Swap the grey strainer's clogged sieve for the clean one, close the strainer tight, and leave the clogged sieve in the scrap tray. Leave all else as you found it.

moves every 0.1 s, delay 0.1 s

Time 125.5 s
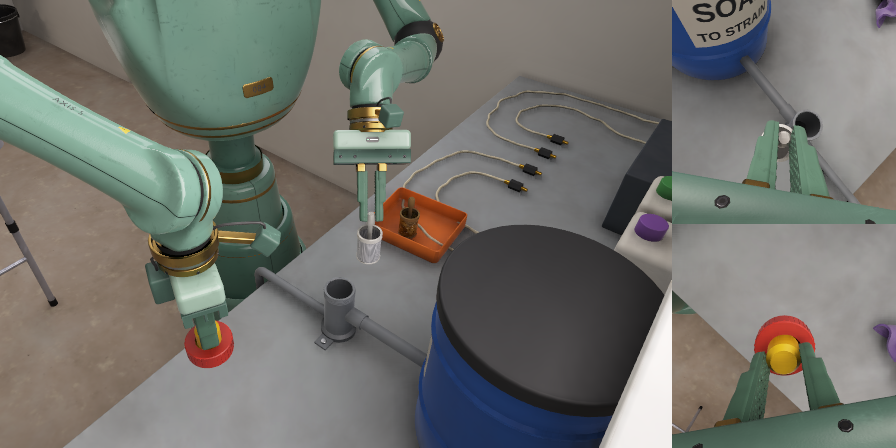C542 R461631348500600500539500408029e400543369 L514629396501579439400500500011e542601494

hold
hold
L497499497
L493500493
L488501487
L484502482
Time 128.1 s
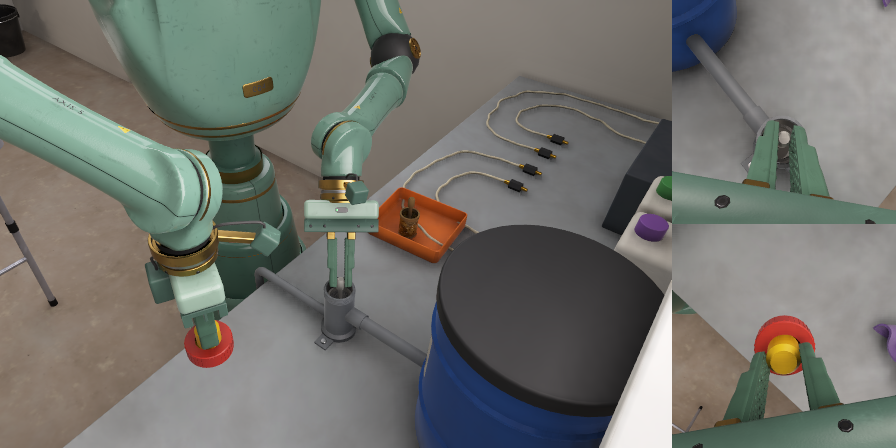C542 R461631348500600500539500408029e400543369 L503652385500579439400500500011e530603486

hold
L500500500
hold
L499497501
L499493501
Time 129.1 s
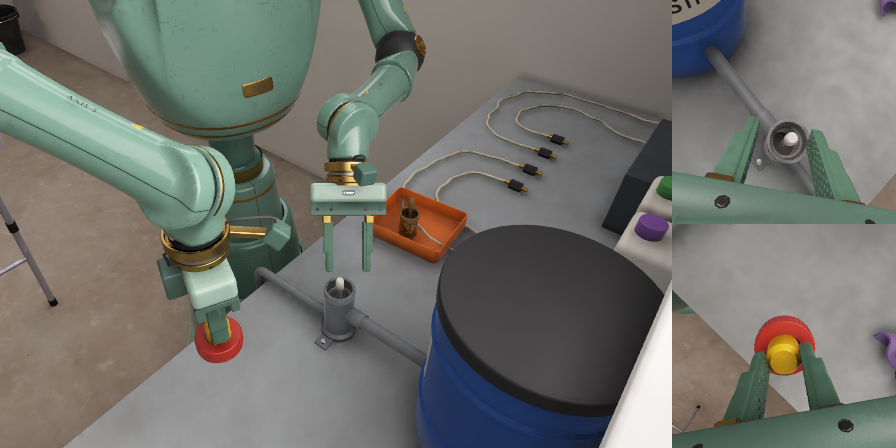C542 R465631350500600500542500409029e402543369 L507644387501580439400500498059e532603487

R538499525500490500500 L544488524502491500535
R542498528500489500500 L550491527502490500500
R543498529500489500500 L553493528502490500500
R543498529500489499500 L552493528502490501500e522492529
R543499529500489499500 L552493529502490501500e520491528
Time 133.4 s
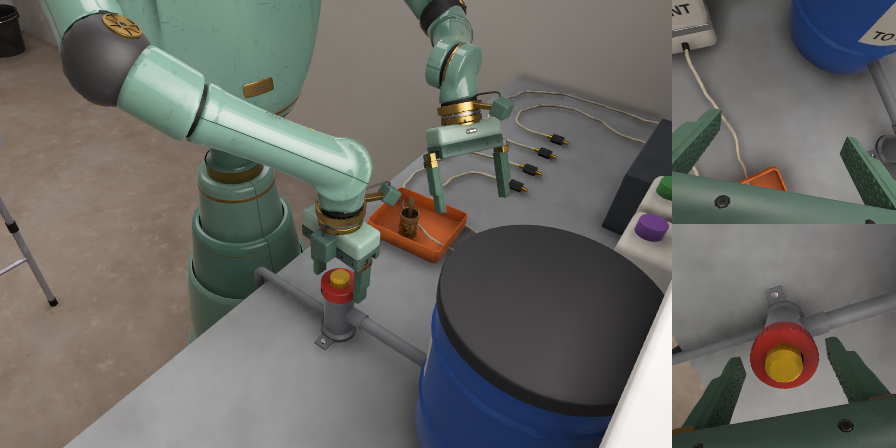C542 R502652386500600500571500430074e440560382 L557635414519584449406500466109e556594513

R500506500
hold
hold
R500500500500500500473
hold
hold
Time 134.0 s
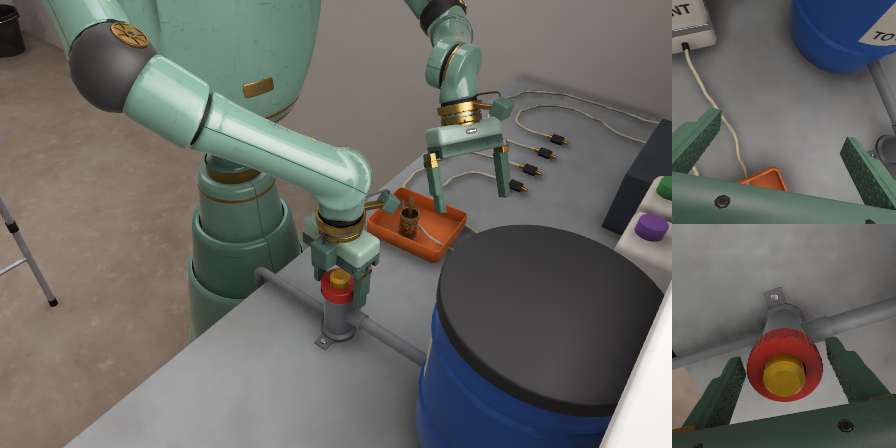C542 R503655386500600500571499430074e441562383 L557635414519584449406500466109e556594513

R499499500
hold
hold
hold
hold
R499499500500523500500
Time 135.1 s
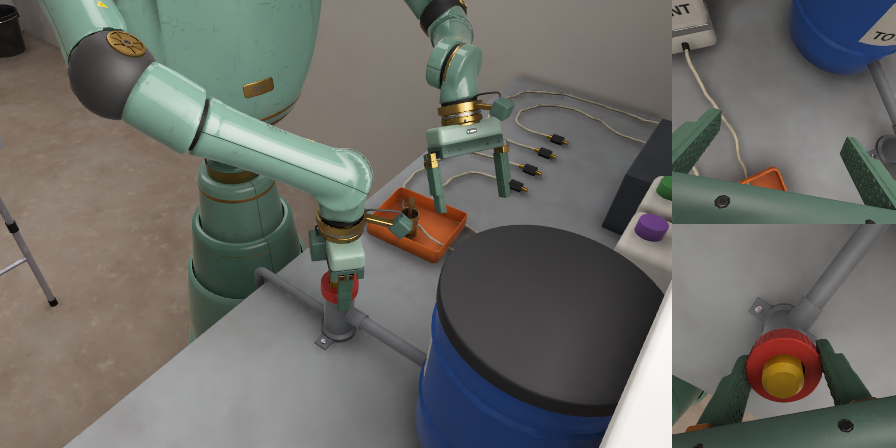C542 R503656386500600500495500400058e439566384 L558635414519584449406500466109e556594513

R499499501500557500500
R499499501500557500500
R499499501500558500500
R499499501500558500500
R499499501500557500500
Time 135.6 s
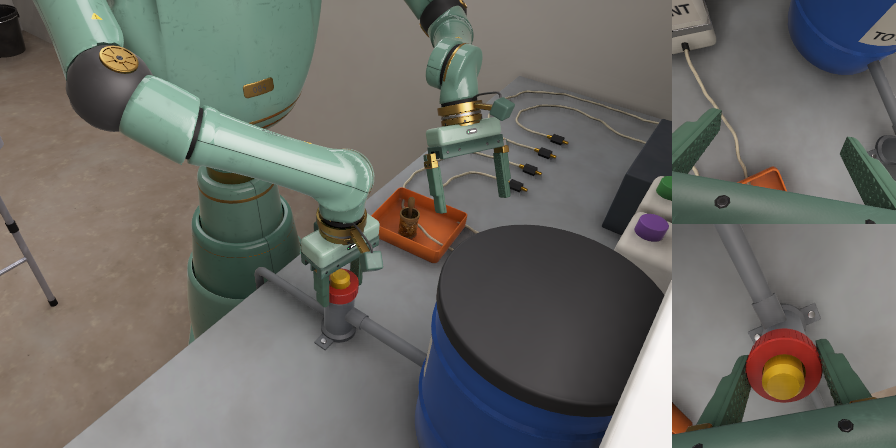C542 R503656385500600500411500454058e437570384 L558635414519584449406500466109e556594513

R499499501500557500500
R499499501500558500500
R499499501500558500500
R499499501500557500500
R499499501500557500500
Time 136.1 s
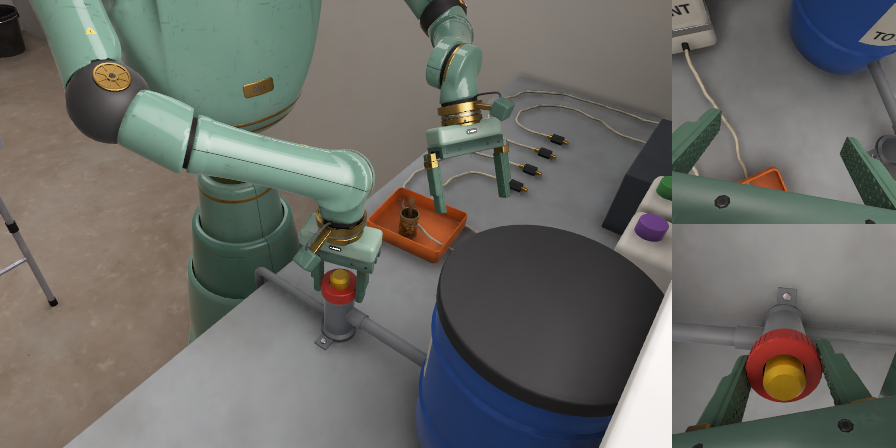C542 R503656385500600500411500545058e435574386 L558635414519584449406500466109e556594513

R499499501500558500500
R499499501500554500500
R499499500500534500500
R499499500500513500500
hold
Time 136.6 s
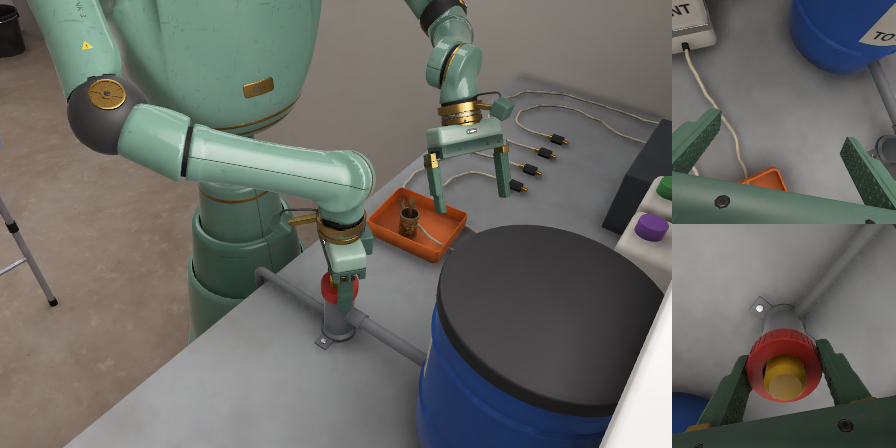C542 R503656386500600500481500598058e433579388 L558635414519584449406500466109e556594513

hold
R499499500500499500513
hold
hold
hold
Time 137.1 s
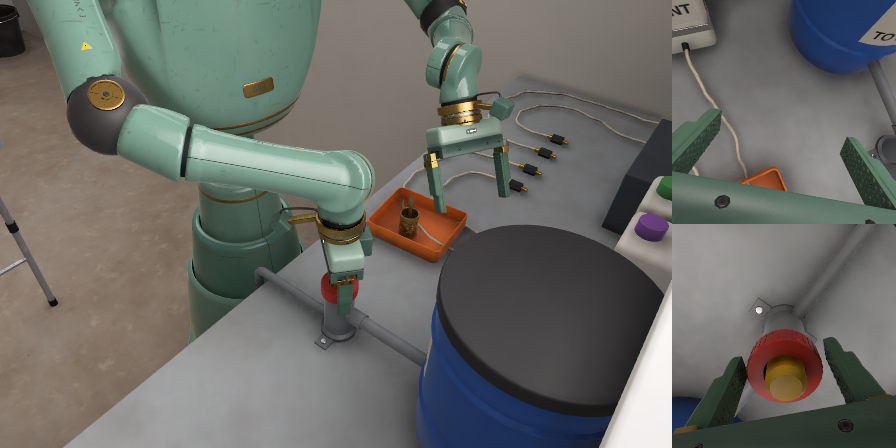C542 R502656385500600500483500599071e433579388 L557635414519584449406500466109e556594513

R501500501499496500500
R501500501499477500500
R500499501500456500500
R499499500500445500500
R500499500500442500500
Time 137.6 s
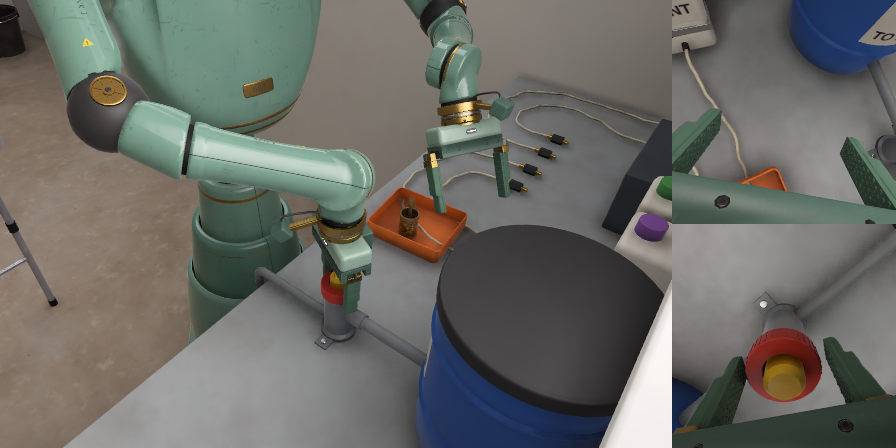C542 R503656386500600500453500588071e434577387 L557635414519584449406500466109e556594513

R500500500500442500500
R500499500500443500500
R499499500500443500500
R500499501500443500500
R500500501500443500500
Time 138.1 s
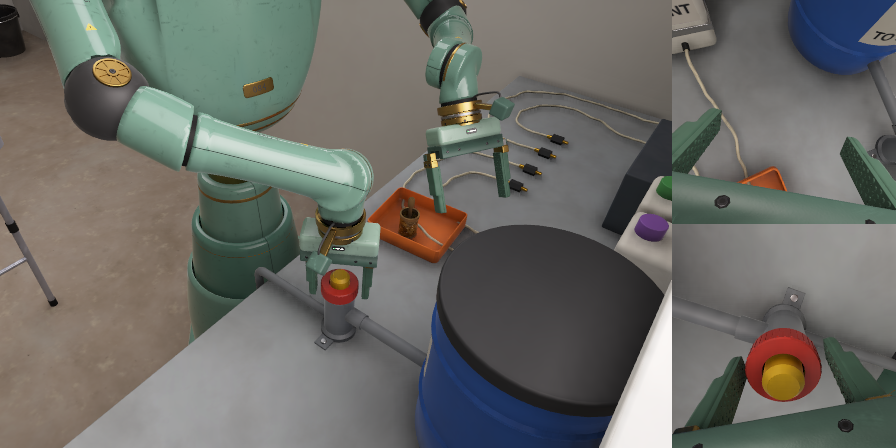C542 R502656386500600499400501503071e436572385 L557635414519584449406500466109e556594513

R500500501500443501500
R500499500500443501500
R500499500500442500500
R499499500500442500500
R499500500500443500500
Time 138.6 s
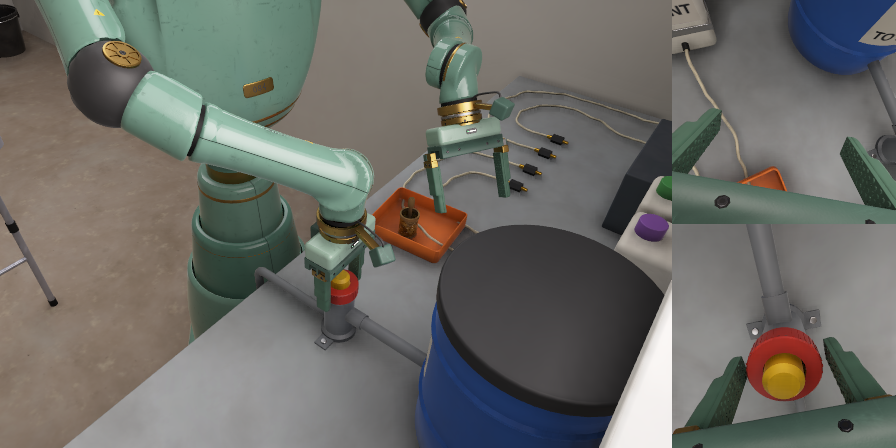C542 R503656386500600499447500415071e439567384 L557635414519584449406500466109e556594513

R500499500500443500500
R500500500501443500500
R500499500500443500500
R499500500500443500500
R500499501500443500500
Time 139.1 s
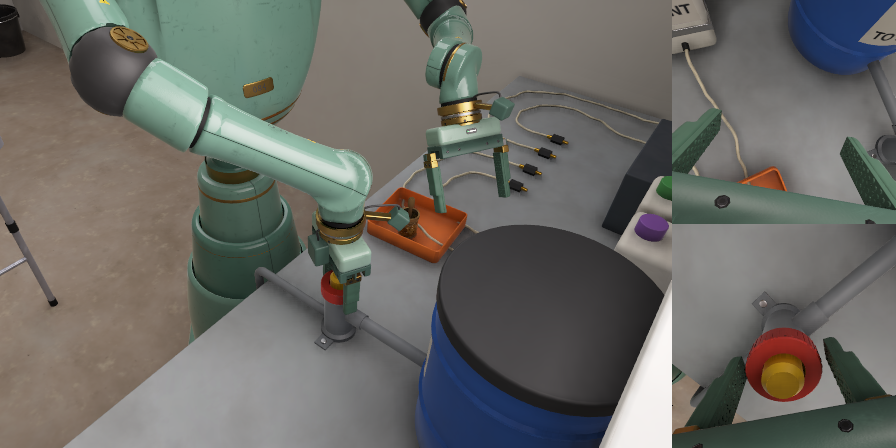C542 R503656386500600500547499412071e441563383 L557635414519584449406500466109e556594513

R500499500500442500500
R500500500500442500500
R500500500500443500500
R500499501500443501500
R499499501500443501500
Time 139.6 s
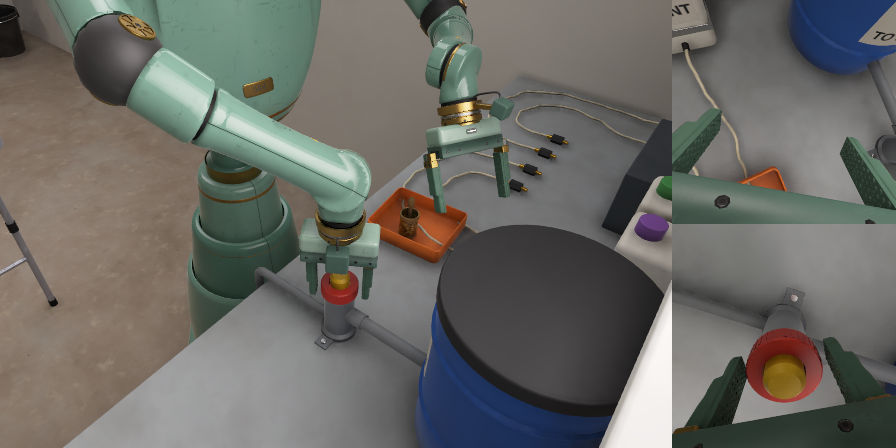C542 R503656385501600500600499507071e443559384 L557635414519584449406500466109e556594513

R500499500500443500500
R500499500500446500500
R500500500500466500500
R499500501500487500500
R499500500
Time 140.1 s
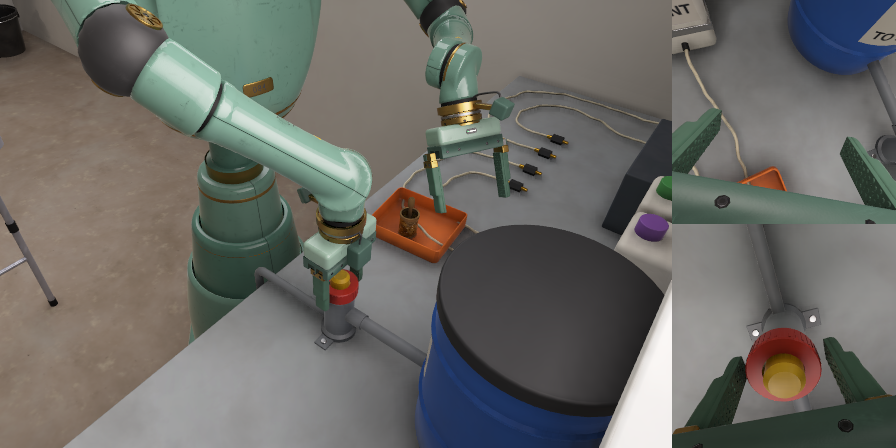C542 R503656386500600500564500577071e445558384 L557635414519584449406500466109e556594513

R500499500500500500476
hold
hold
hold
R500500500500504500500
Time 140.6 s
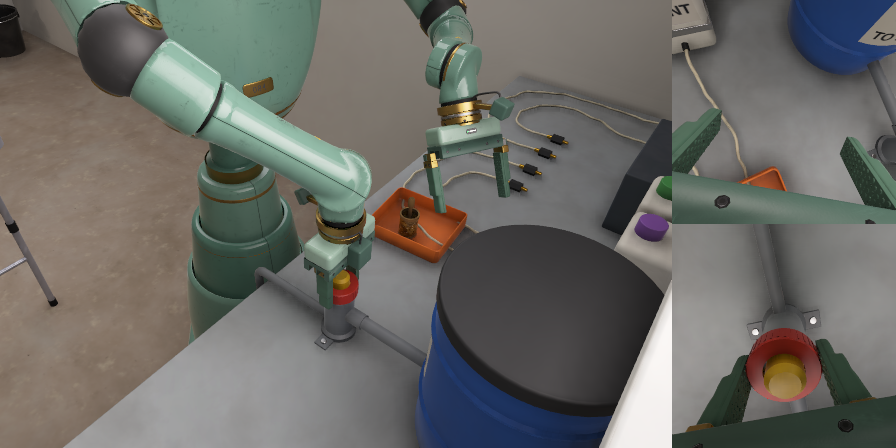C542 R503656386500600500562500578057e444558384 L557635414519584449406500466109e556594513

R500500500500524500500
R500500500500545500500
R500500500500555500500
R500500500500557500500
R500500500500557500500
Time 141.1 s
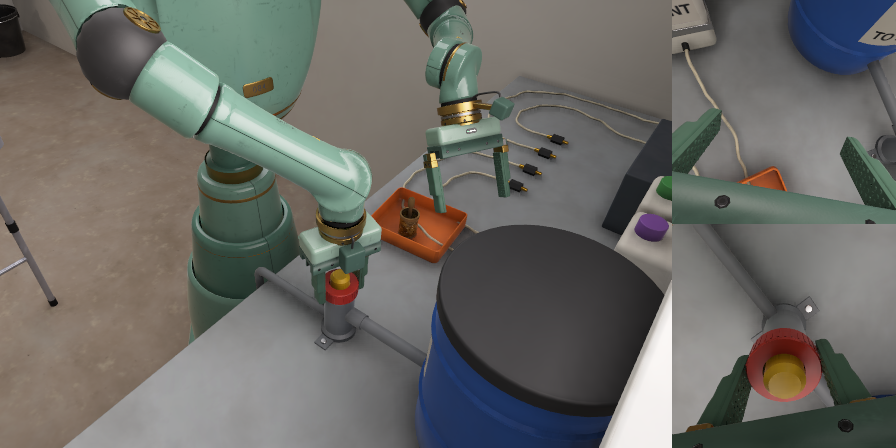C542 R503656386500600500593500536057e444559384 L557635414519584449406500466109e556594513

R499500500500557500500e494508499
R499500500500558500500
R499500500500558500500
R499500500500558500500
R499500500500557500500
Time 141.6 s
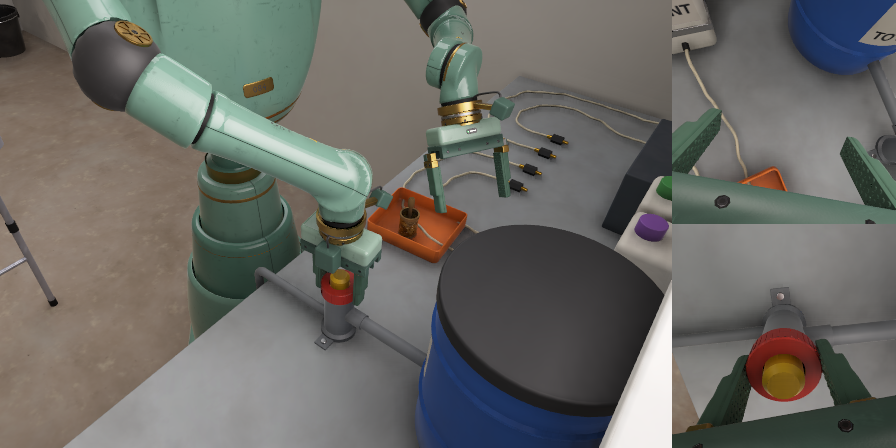C542 R503656386500600500578500437057e441562384 L558635414519584449406500466109e556594513

R499500500500557500500
R499500500500558500500
R499500500500558500500
R499500501500557500500
R499500501500557500500
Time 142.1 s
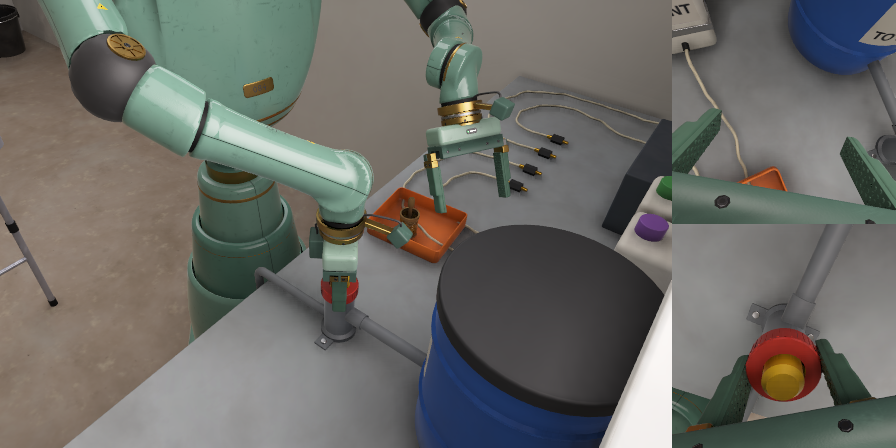C542 R503656385500600500484500401057e440566384 L558635414519584449406500466109e556594513

R499500501500557500500
R499500501500557500500
R499500501500558500500
R499500501500558500500
R499500501500557500500
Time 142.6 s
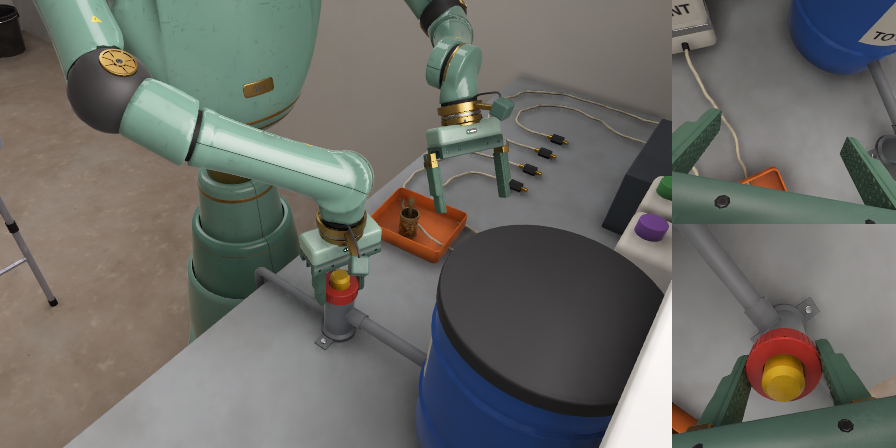C542 R503656385500600500403500474057e437571385 L558635414519584449406500466109e556594513

R499500501500557500500
R499500501500557500500
R499500501500558500500
R499500501500558500500
R499500501500557500500
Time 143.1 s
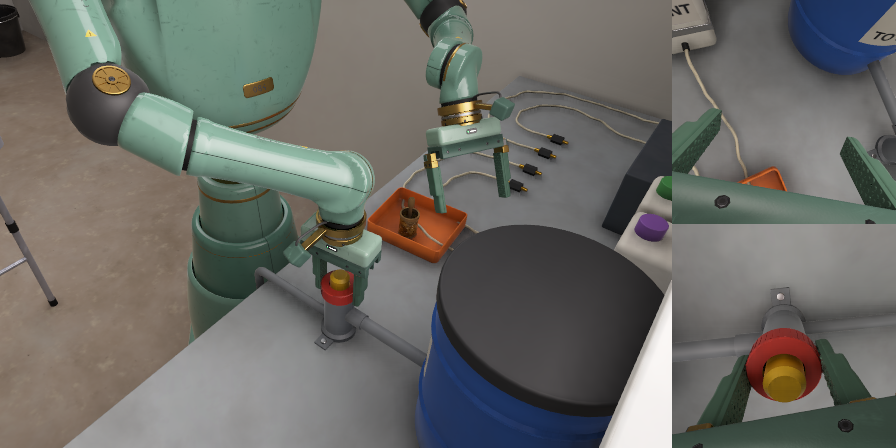C542 R503656386500600500429500570057e435576386 L558635414519584449406500466109e556594513

R499500501500553500500
R499500500500534500500
R499500500500513500500
hold
hold
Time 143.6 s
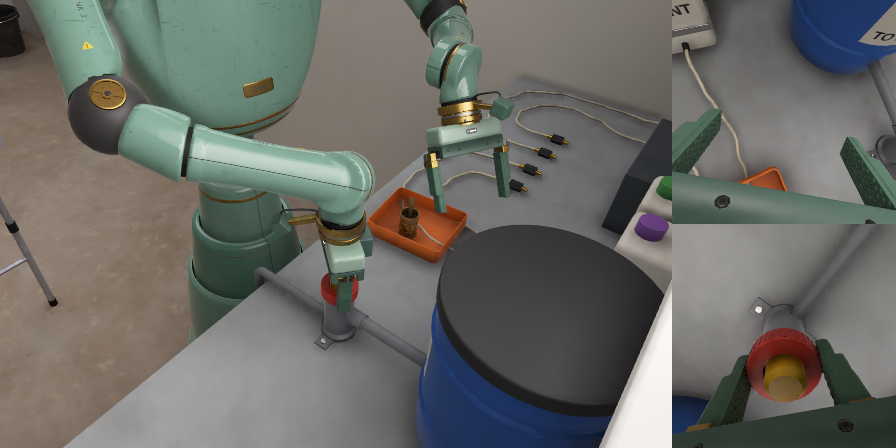C542 R503656386500600500483500598057e434579388 L558635414519584449406500466109e556594513

R499500500500500500514
hold
hold
hold
R501499501500495500500
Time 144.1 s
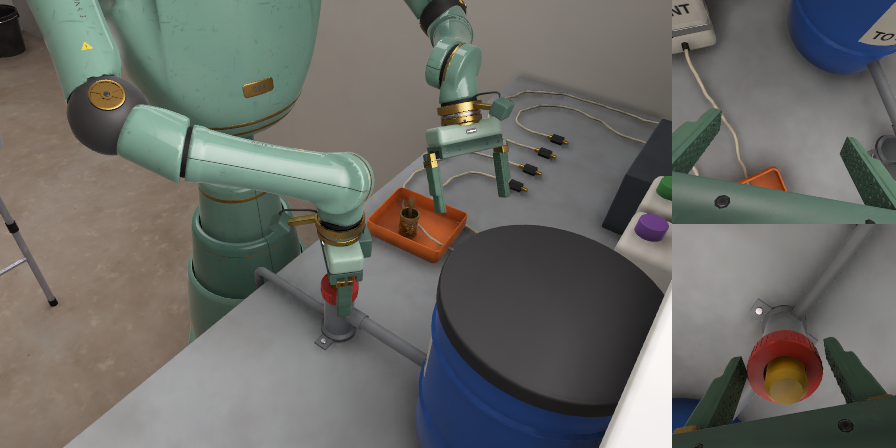C542 R502657385500600500483500599071e433579388 L557635414519584449406500466109e556594513

R501499501500476500500
R500499500500456500500
R499500500500445500500
R500500500500443500500
R500500501500442500500
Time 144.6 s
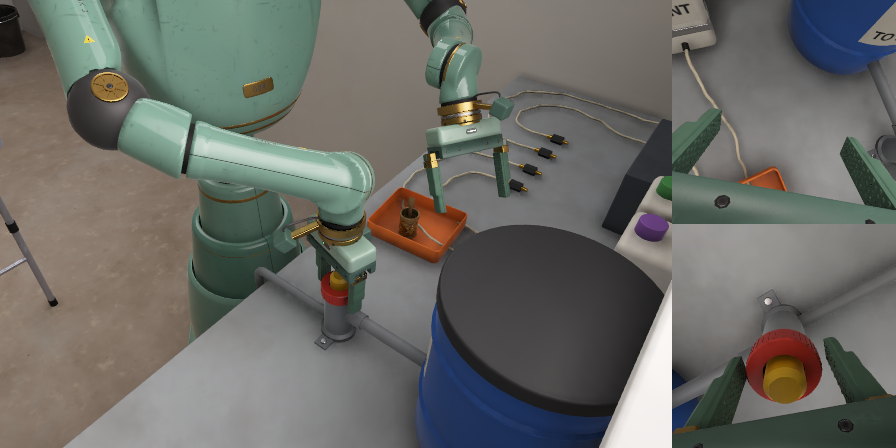C542 R503657385500600500435500576071e435576387 L557635414519584449406500466109e556594513

R500499501500442500500
R500499501500443500500
R500499500500443500500
R500499500500443500500
R499499500500443500500
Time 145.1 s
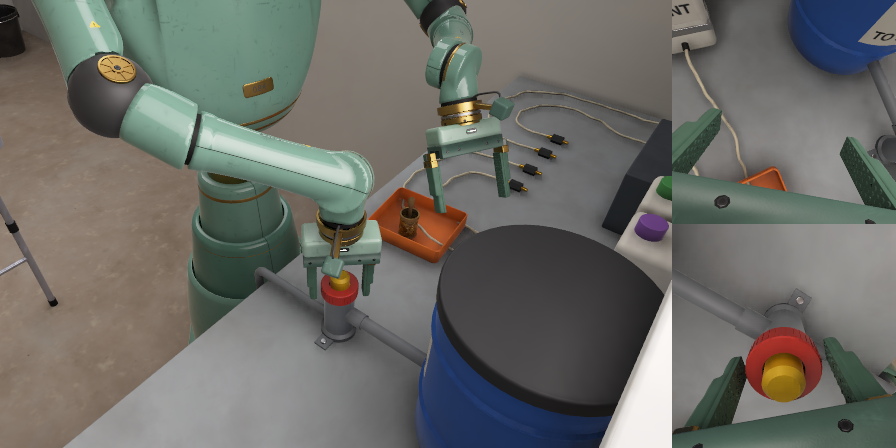C542 R503657386500600500402500482071e437571385 L557635414519584449406500466109e556594513

R500499500500443500500
R500500500500443500500
R500500500500443500500
R499500501500443500500
R500499500500442500500
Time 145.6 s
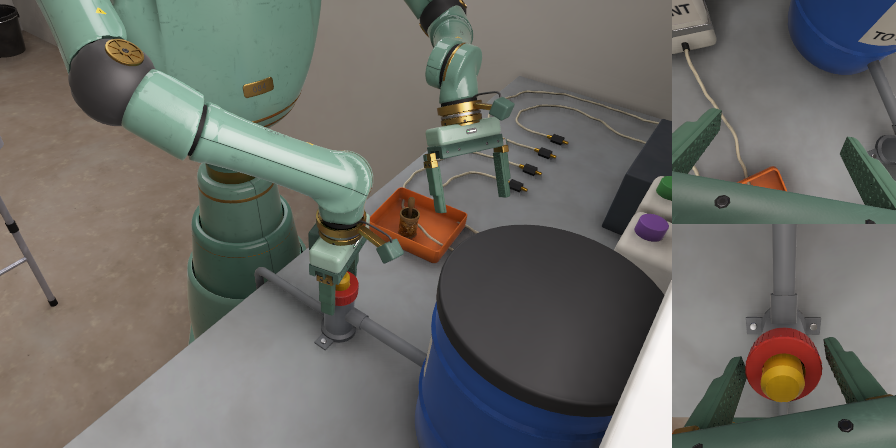C542 R503657386500600499476499403071e440566384 L557635414519584449406500466109e556594513

R500499500501442500500
R500499500500443500500
R500499500500443500500
R499500501500443500500
R500499500500443500500
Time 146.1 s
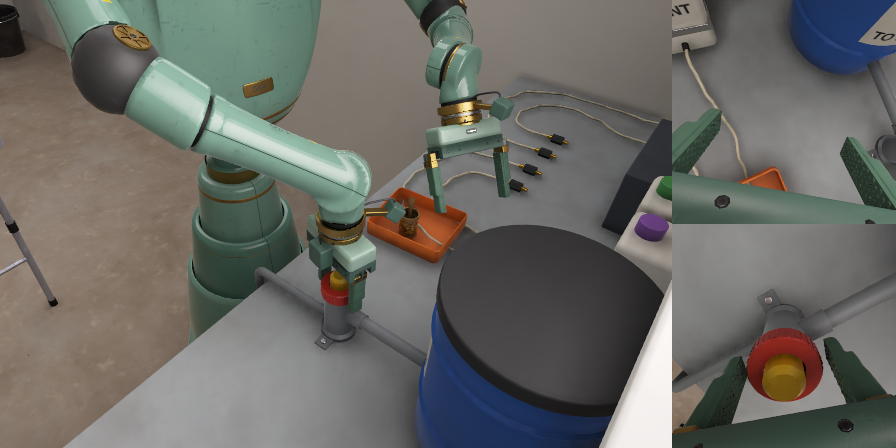C542 R503657386500600500564499423071e441563384 L557635414519584449406500466109e556594513

R500499500500443500500
R500499500500442500500
R499500500500442501500
R499500500500443501500
R500500500500443500500
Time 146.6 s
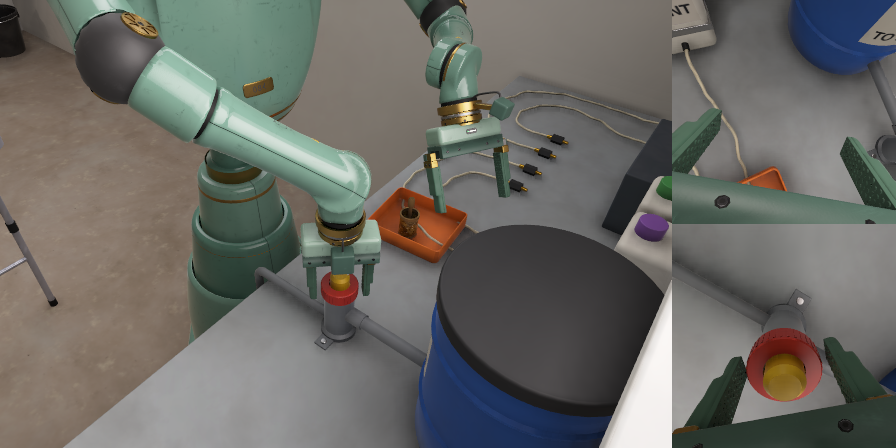C542 R502657386500600500598500518071e443560384 L557635414519584449406500466109e556594513

R500499501500447500500
R500499501500466500500
R500499501500487500500
hold
R500500500500500500476
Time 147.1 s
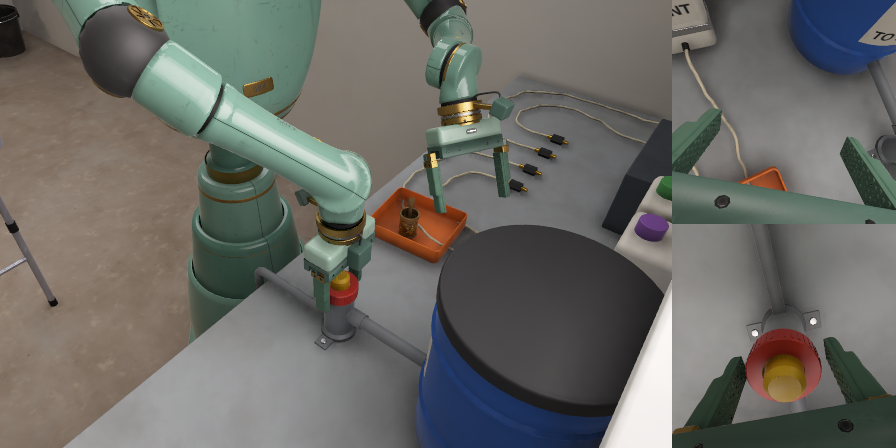C542 R503656386500600500562500578071e445558384 L557635414519584449406500466109e556594513

hold
hold
hold
R500500500500504500500
R500500500500523500500
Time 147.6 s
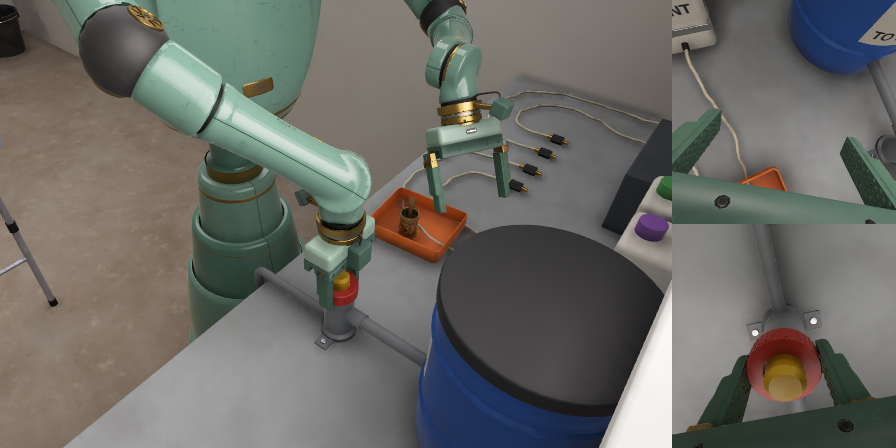C542 R503656386500600500564500577057e445558384 L557635414519584449406500466109e556594513

R500500500500544500500
R500500500500555500500
R500500500500558500500
R500500500500558500500
R499500500500557500500
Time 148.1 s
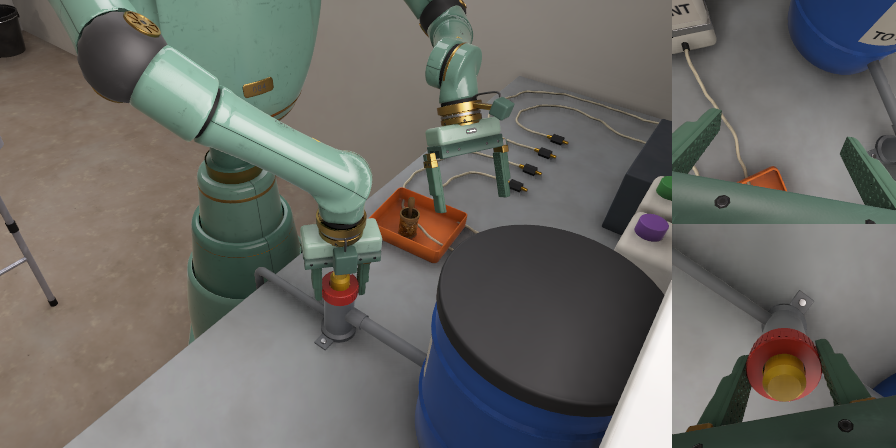C542 R503657386500600500600500505057e444560384 L557635414519584449406500466109e556594513

R499500500500557500500
R499500500500558500500e494509499
R499500500500558500500
R499500500500557500500
R499500500500557500500
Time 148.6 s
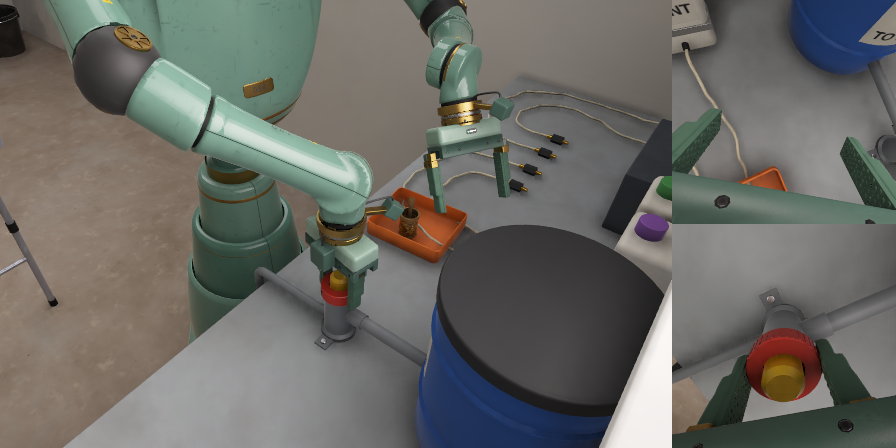C542 R503657386500600500555500416057e441563384 L558635414519584449406500466109e556594513

R499500500500558500500
R499500500500558500500
R499500501500557500500
R499500501500557500500
R499500501500558500500
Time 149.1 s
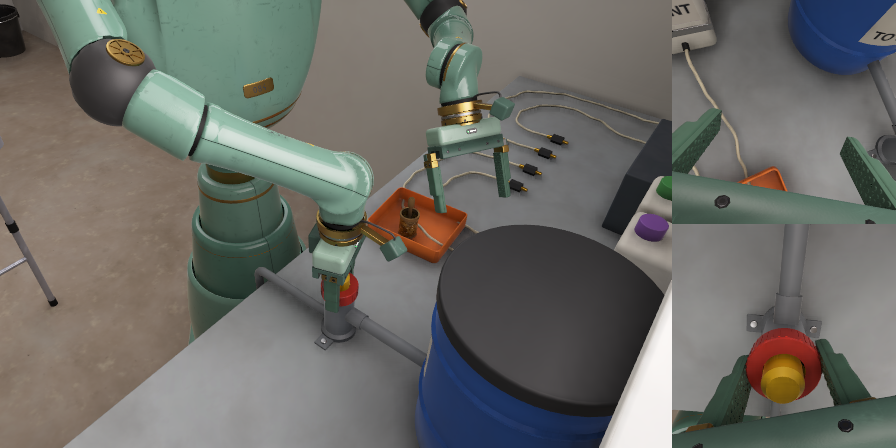C542 R503657385500600500446500416057e439568384 L558635414519584449406500466109e556594513

R499500501500558500500
R499500501500557500500
R499500501500557500500
R499500501500557500500
R499500501500558500500
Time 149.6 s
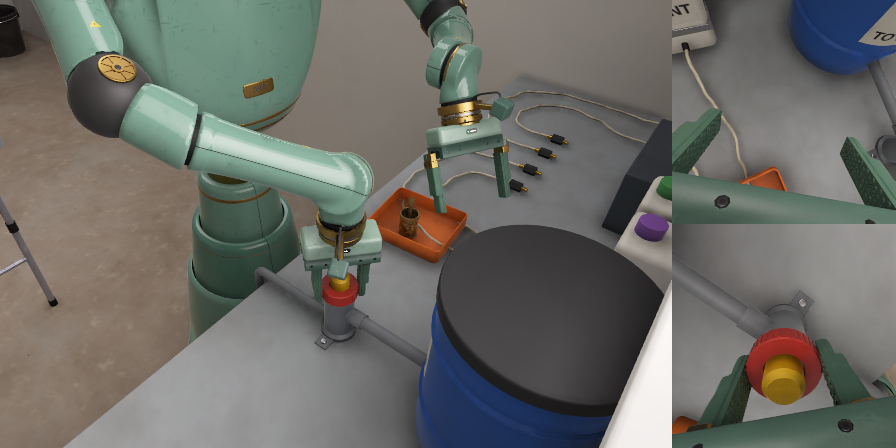C542 R503657385500600500400500494057e437571385 L558635414519584449406500466109e556594513

R499500501500558500500
R499500501500557500500
R499500501500557500500
R499500501500558500500
R499500500500554500500
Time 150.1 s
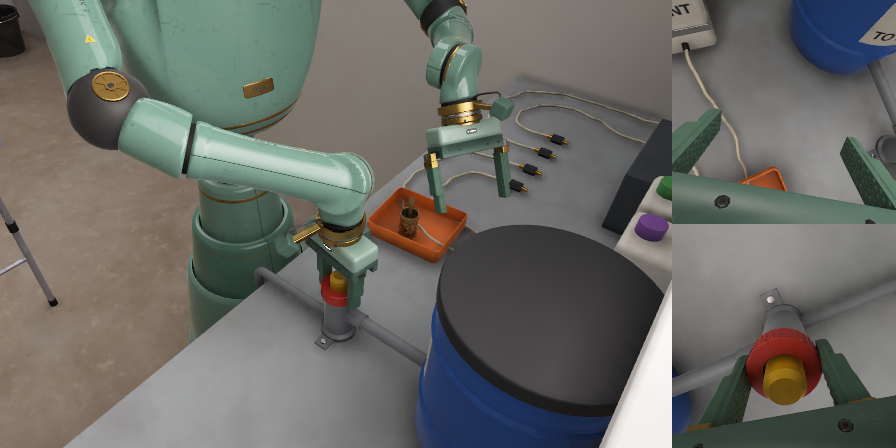C542 R503657386500600500445500583057e435576387 L558635414519584449406500466109e556594513

R499500500500534500500
R499500500500513500500
hold
hold
R499500500500499500514
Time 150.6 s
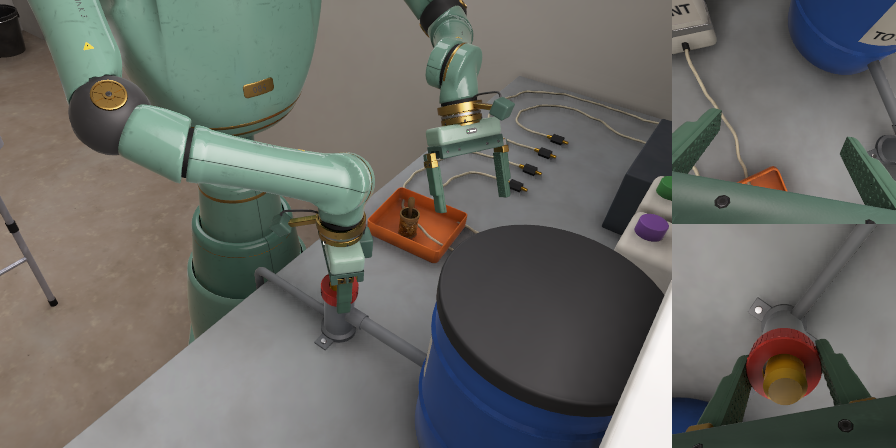C542 R503657386500600500483500599057e434579388 L558635414519584449406500466109e556594513

hold
hold
R500499501500500500500
R501499501500496500500
R501499501500477500500
